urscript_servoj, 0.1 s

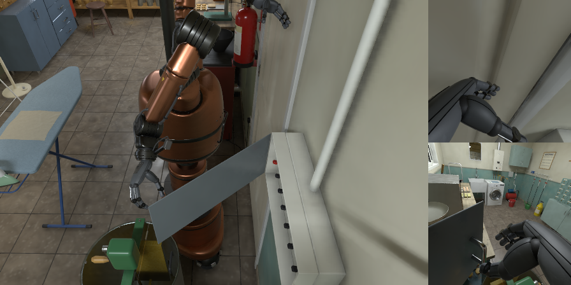R joints 39 24 -73 138 -32 -50 96, -15 -625 1377, 47 -45 -76, -69 -72 0, 46, tips 13 10 105, 18 69 105, 3 68 105, -11 69 102. L joints -38 -5 5 127 -59 17 130, 372 -73 1671, 18 -85 -49, -93 -30 19, 81, tips 13 10 103, 18 -89 104, 3 -89 105, -11 -90 102. Torso joints 537. Camera 170 -1133 2089, -1 72 -69, 100 1 0
servoj([0.6883, 0.4186, -1.2780, 2.4003, -0.5508, -0.8646, 1.6695]) # right
rq_move(111) # right
set_thumb([0.013, 0.010, 0.105]) # right
set_index([0.018, 0.069, 0.105]) # right
set_middle([0.003, 0.068, 0.105]) # right
set_ring([-0.011, 0.069, 0.102]) # right
servoj([-0.6557, -0.0798, 0.0865, 2.2189, -1.0246, 0.3029, 2.2623]) # left
rq_move(0) # left
set_thumb([0.013, 0.010, 0.103]) # left
set_index([0.018, -0.089, 0.104]) # left
set_middle([0.003, -0.089, 0.105]) # left
set_ring([-0.011, -0.090, 0.102]) # left
set_torso([0.537])

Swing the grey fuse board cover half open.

servoj([0.6238, 0.2891, -1.3951, 2.4572, -0.6343, -0.8385, 1.6071]) # right
rq_move(109) # right
servoj([-0.6556, -0.0781, 0.0871, 2.2176, -1.0262, 0.3038, 2.2641]) # left
